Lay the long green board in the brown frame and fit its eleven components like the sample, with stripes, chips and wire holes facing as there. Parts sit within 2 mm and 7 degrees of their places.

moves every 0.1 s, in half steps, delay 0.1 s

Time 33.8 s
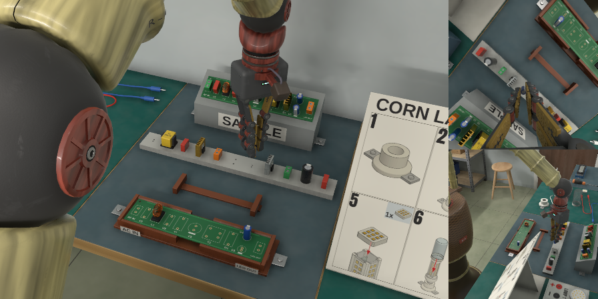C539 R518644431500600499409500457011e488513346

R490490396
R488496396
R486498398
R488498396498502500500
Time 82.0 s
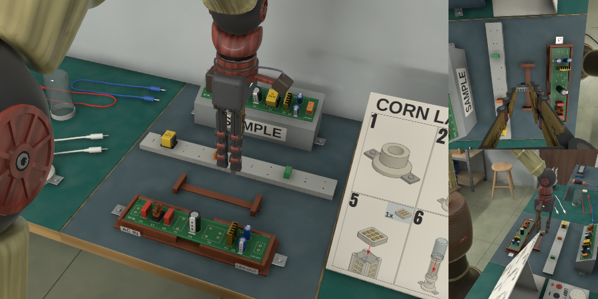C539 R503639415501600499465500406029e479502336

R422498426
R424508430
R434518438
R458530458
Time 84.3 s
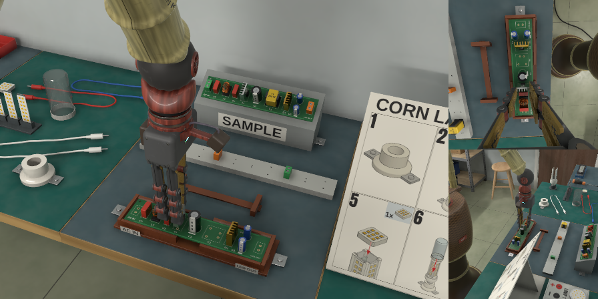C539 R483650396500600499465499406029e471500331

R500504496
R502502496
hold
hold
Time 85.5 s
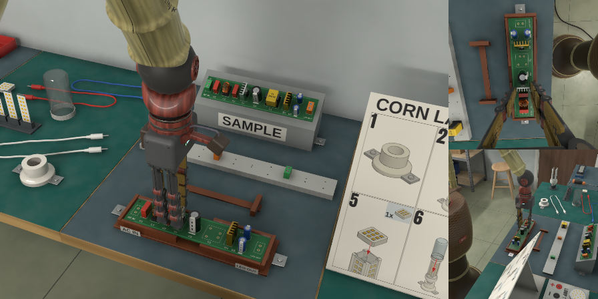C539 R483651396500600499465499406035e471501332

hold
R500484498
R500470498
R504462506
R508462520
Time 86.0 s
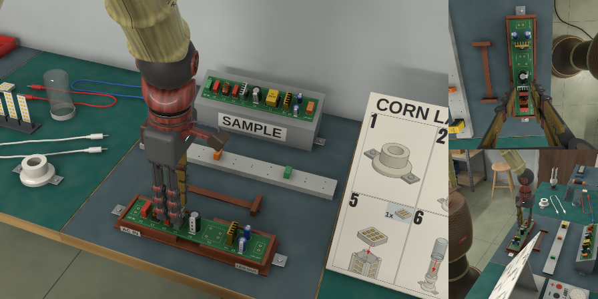C539 R483648396500600499465499406035e471498329

R518472550
R528482576500500500495
R534494590
R534496594
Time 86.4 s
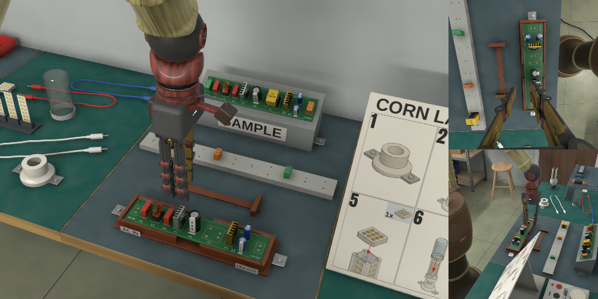C539 R487643409500600498465498406035e473503337

R532496594
R532494592
R532498590
R532502586
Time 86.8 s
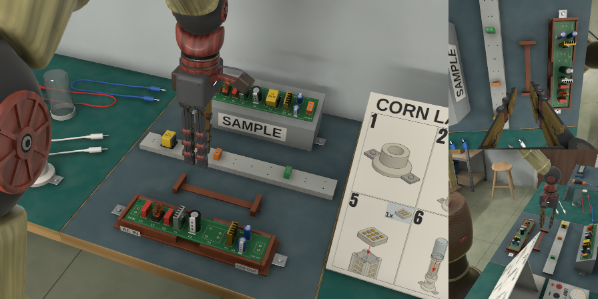C539 R494643430499600498465497406030e477513350

R526510570
R518518548
R510520522
R504516504
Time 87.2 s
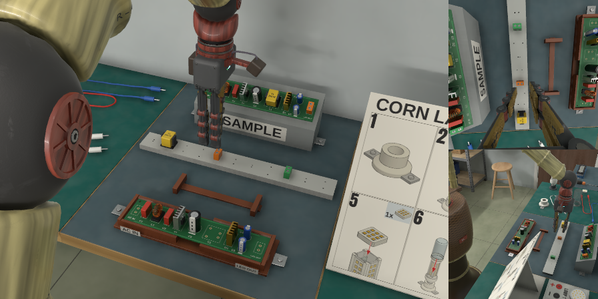C539 R499647445499600498465497406030e480523358

hold
hold
R500496498
R500498496502500500500
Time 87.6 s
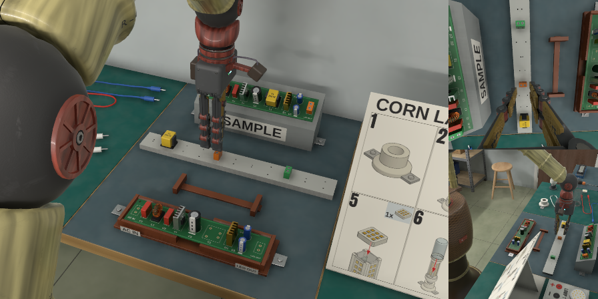C539 R499648445500600498465498406030e480523358

hold
hold
hold
hold
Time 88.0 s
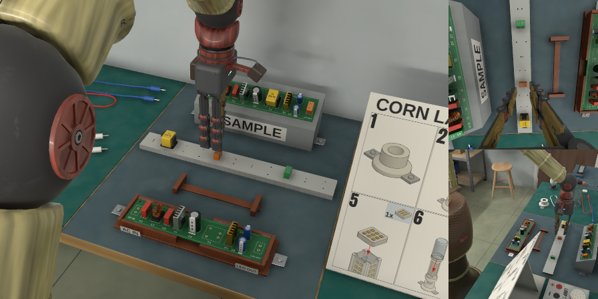C539 R499648445500600499465499406030e480523358

R500498498
hold
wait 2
R500504496
R500516498
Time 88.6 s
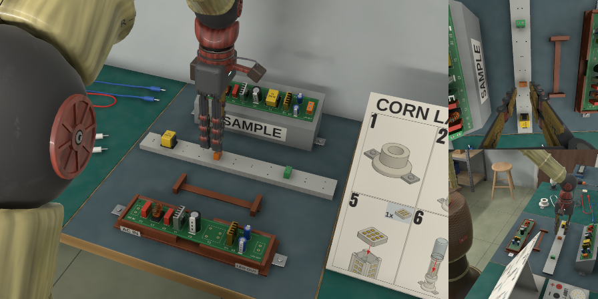C539 R499649445500600499465499406030e480523358

R500526498
R500526498
R500520496
R500512496
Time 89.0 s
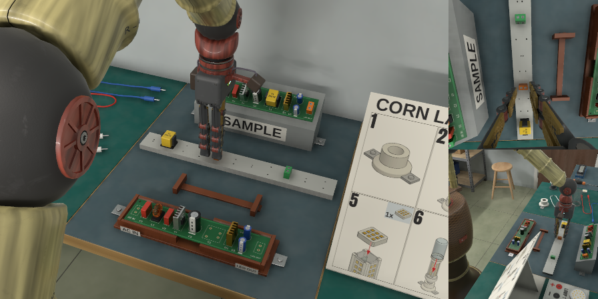C539 R499655445500600499465499406030e480526360

R502504496
hold
hold
R500496498500500500487
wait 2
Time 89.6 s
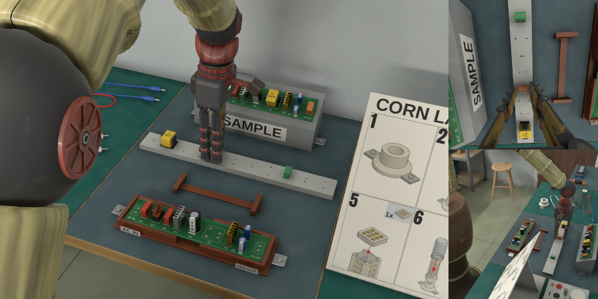C539 R499656445500600499465499406030e480527360

hold
hold
hold
hold
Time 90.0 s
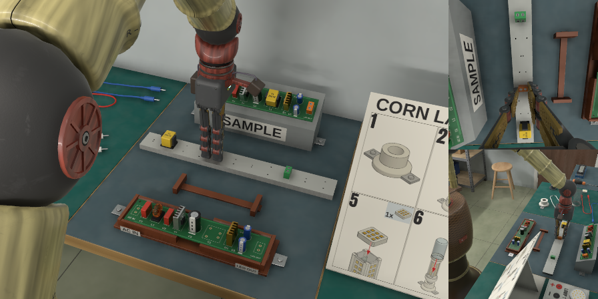C539 R499656445500600499465499406021e480527360

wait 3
R500484496
R500470496
R502448492500504500500
R504436482500514500500
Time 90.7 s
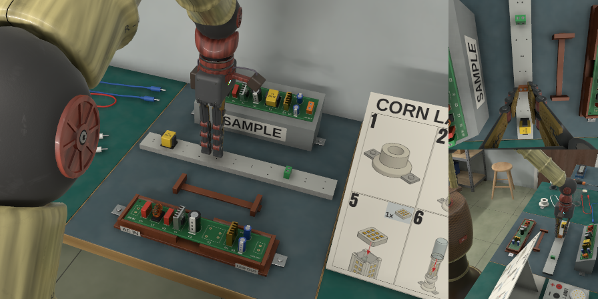C539 R499651444500600499464499407021e480524358

R514440460500546500500
R522460436500580500500
R524480428500598502500
R524490430500604502500
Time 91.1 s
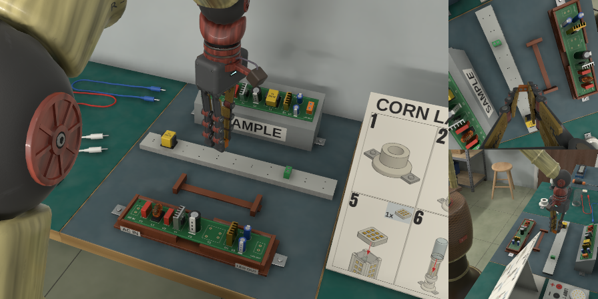C539 R503642433500600500423500436021e481513349

R522498432498606502500
R522498432498606500500
R524496432498606500500
R524496432500606500500
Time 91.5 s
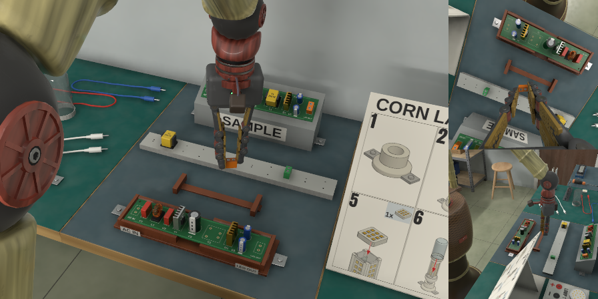C539 R508642419500600500401499511021e483507340

R524496432500606500500
R522496430498606502500
R522496432498606502500
R522496432500606500500
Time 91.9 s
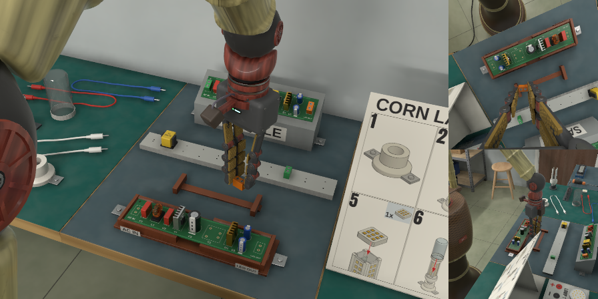C539 R513642405499600500438499578021e485502332

R524496432500606500500
R524498430500606500500
R524508426498600502500
R524516426498586502500
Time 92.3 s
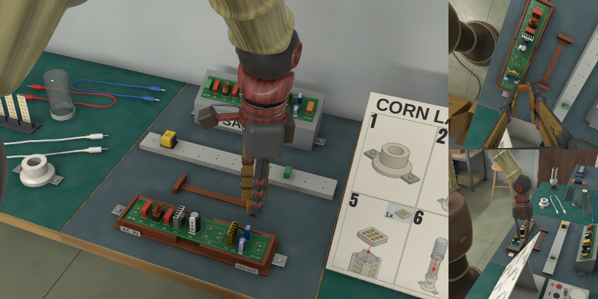C539 R518643390500600501511499599021e486498324

R520526444498552500500
R512536466500520498500
R504534486
R500524494500500500500
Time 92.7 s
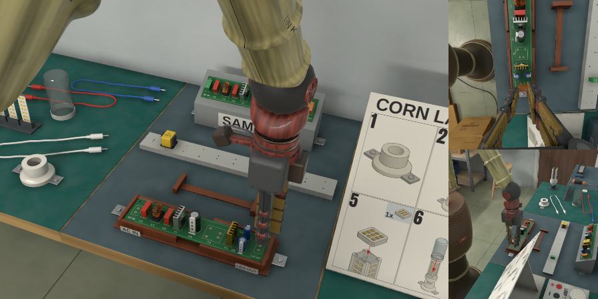C539 R521651382500600500535500594021e489500323

R500510498500500500500
hold
R500496496
hold
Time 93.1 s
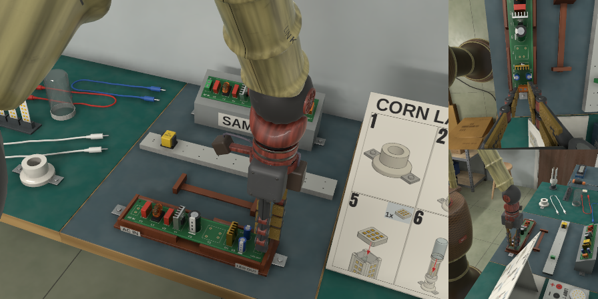C539 R521652382500600500535500594021e489500324

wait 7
R500498498
R500500500
R500502500
R500504498
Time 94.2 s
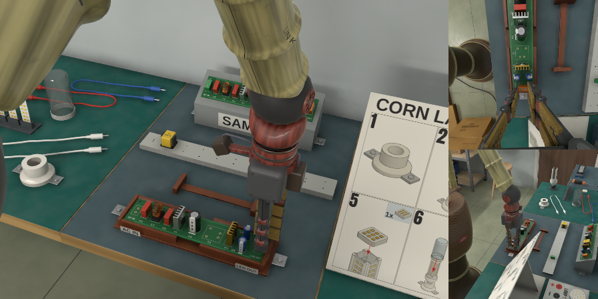C539 R521652382500600500535500594021e489501325

R500504496
R500502496
R500502498
R500504498
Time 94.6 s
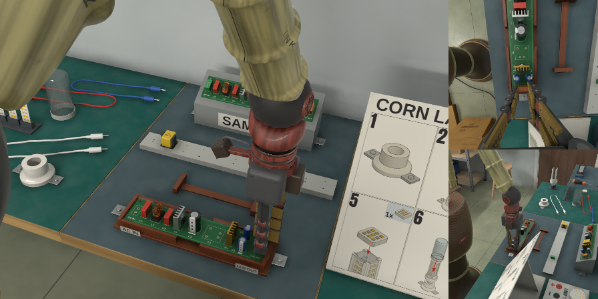C539 R521654382500600500535500594021e490502325

R500504498
hold
hold
hold
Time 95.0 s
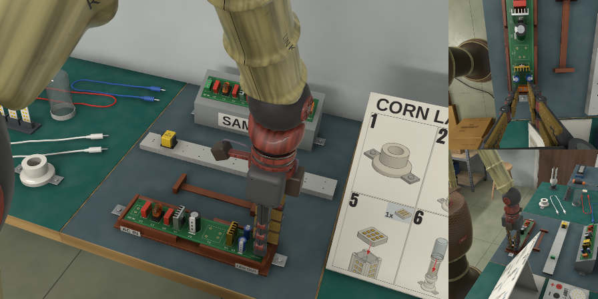C539 R520655382500600500535500594021e490502326

R500496498500500500510
R502496498500500500506
hold
R500498496
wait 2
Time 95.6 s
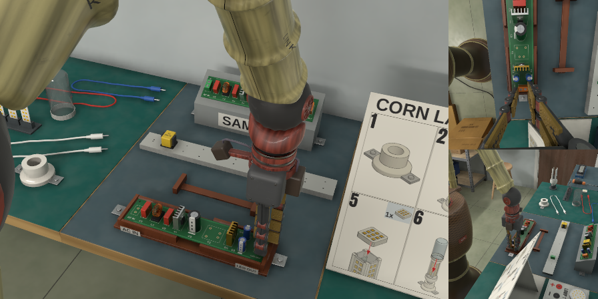C539 R520655382500600500535500594026e490502326

hold
hold
R502482498
R502466498
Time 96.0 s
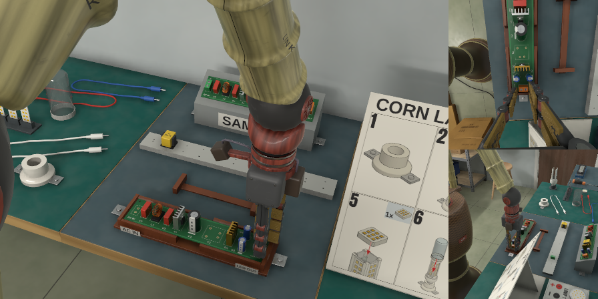C539 R521654382500600500535500594027e490502325

R500454500
R502454504
R510462534
R518476566500500500503
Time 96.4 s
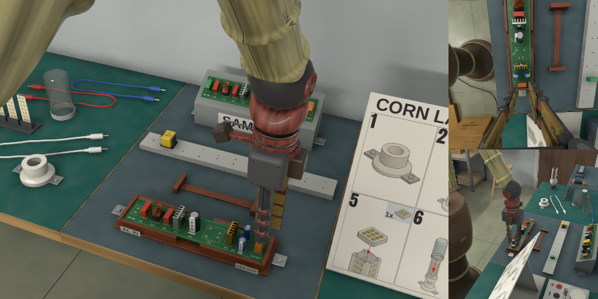C539 R521645385500600500535500594027e488498323

R526488592
R528496600
R528496602500500500500
R526496600
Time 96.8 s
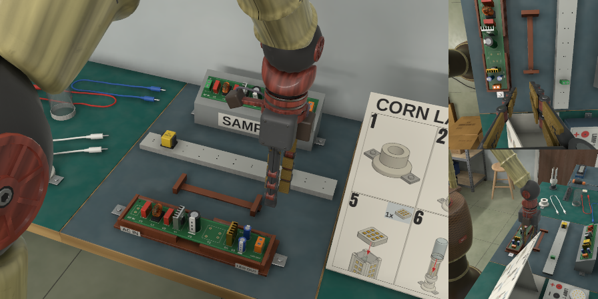C539 R527644407500600499535501594030e492506335

R526496598
R526498594502500500500
R524504580
R518512560
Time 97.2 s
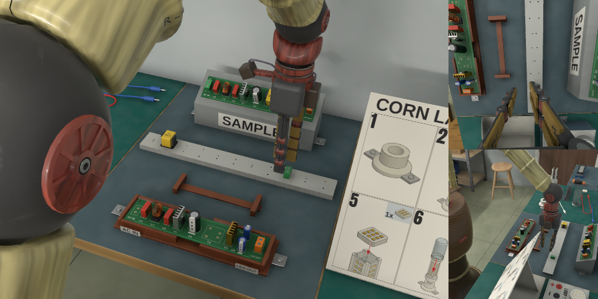C539 R532645427500600498535502594030e495518348

R510518530
R502516508
R500508496
hold
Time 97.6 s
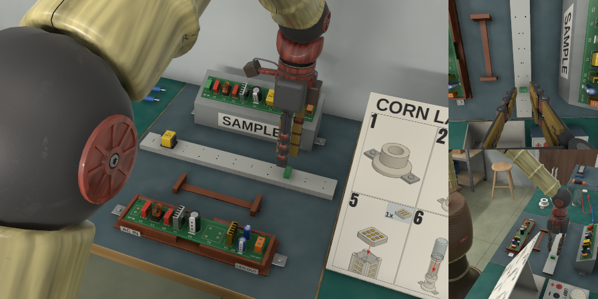C539 R534649432500600499535501594030e497522351

hold
hold
hold
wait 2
R500506498
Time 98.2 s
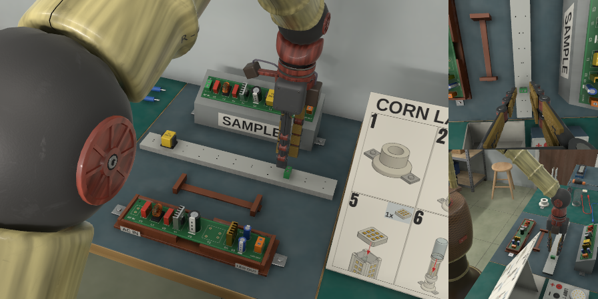C539 R534649432500600499535501594030e497522351

R500516498
R500526498
R500526498
R500522496
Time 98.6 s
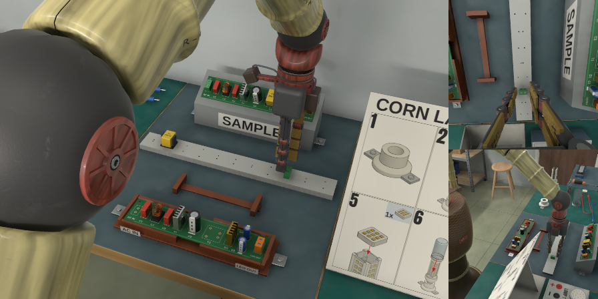C539 R534653432500600499535501594030e497525353

R500512496
hold
R500498496
R500496496500502500487
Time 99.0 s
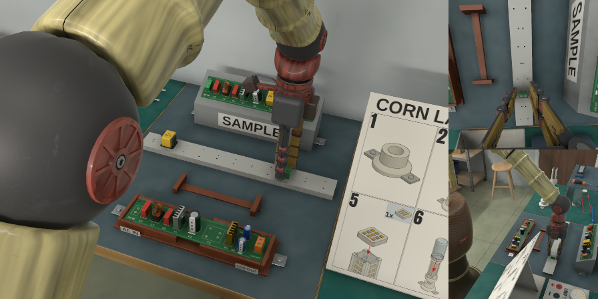C539 R534656432500600499535501594030e498526353

hold
hold
hold
hold
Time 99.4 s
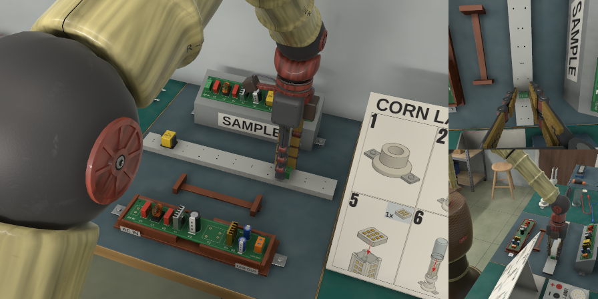C539 R534656432500600499536501593023e498526353

hold
hold
hold
R500488498
R500474498
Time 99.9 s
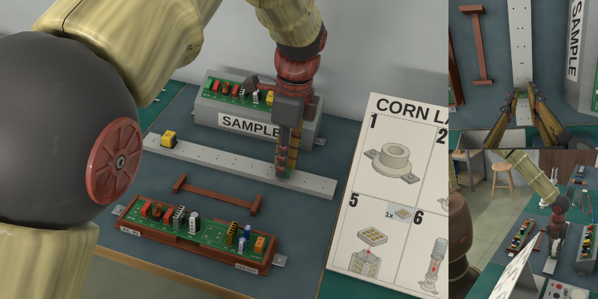C539 R534656432500600499535501593021e497526353

R498452496
R490438492
R464442484
R434456474
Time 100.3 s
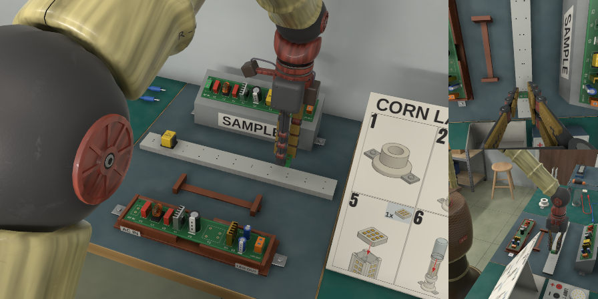C539 R530645431500600500536500593021e494518349

R412476464
R406490462
R404498460
R404498460
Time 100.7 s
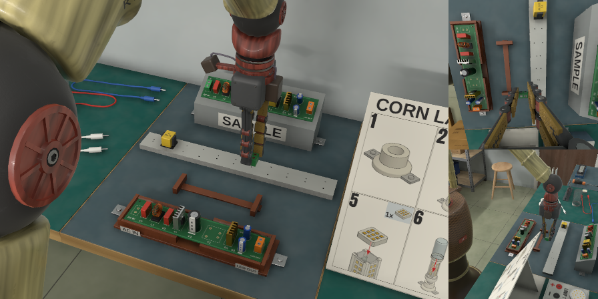C539 R510642423501600500535500594021e484510343

R404496462500498502500
R404496460
R404496460
R404496460
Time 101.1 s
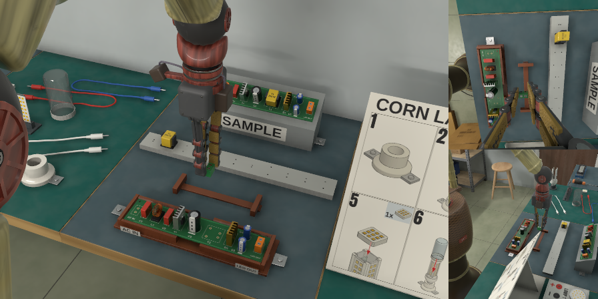C539 R489642415501600500535500594021e473503337

R404496462
R404500462
R410510462
R422520468
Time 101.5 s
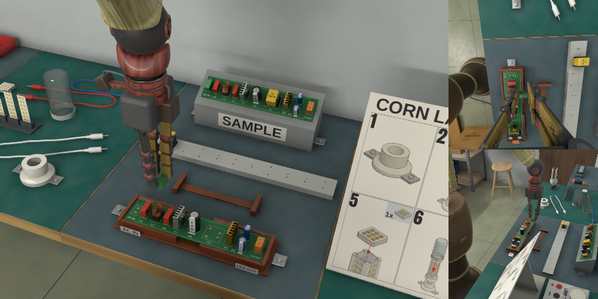C539 R469644407501600500535500594021e464500332

R450528480
R478534488
R494530494
R500520498
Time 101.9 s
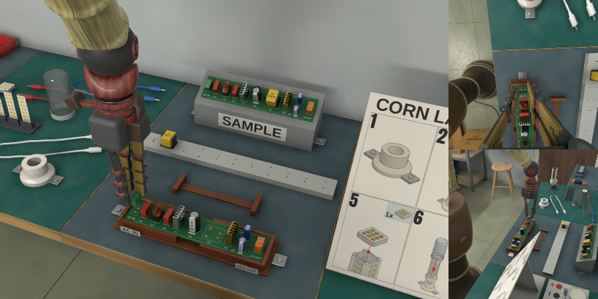C539 R462651404500600499535501594021e461502335

hold
hold
R500496498
hold
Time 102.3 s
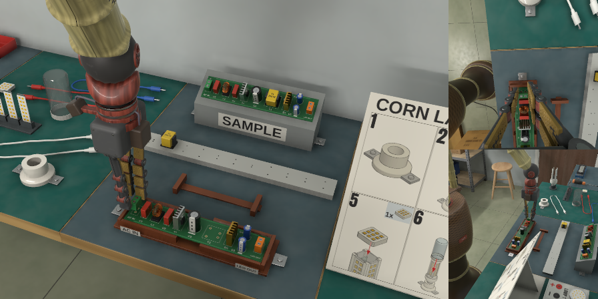C539 R462652404500600499535500594021e461503335

R500498498
hold
hold
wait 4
R502498496500502500500
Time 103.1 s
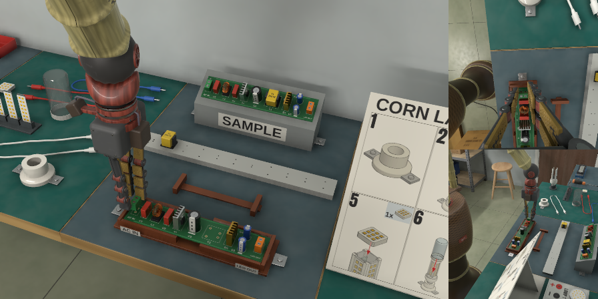C539 R462652404500600499535501594021e461503336

R502500496
R500502496
R500504498
R500504498
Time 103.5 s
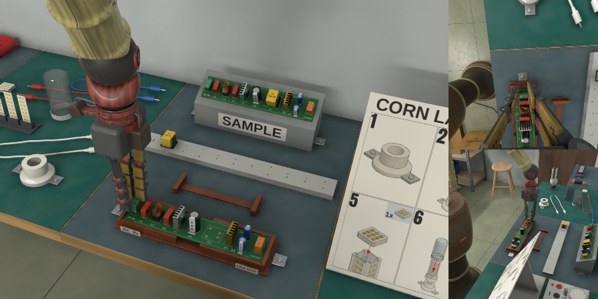C539 R462653404500600499535501593021e461504336

R502502498
R502502496
R500502496
hold
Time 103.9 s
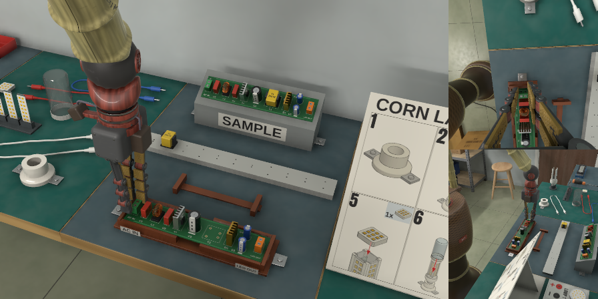C539 R462655404500600499535501593021e461505337

hold
hold
R502496498500500500510
R502496498500500500506
hold
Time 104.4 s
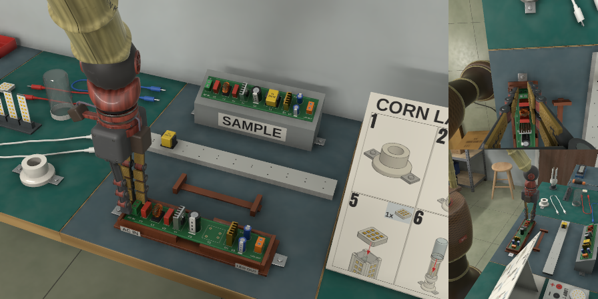C539 R462655404500600499535501594021e461505337

hold
hold
hold
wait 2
R500484496
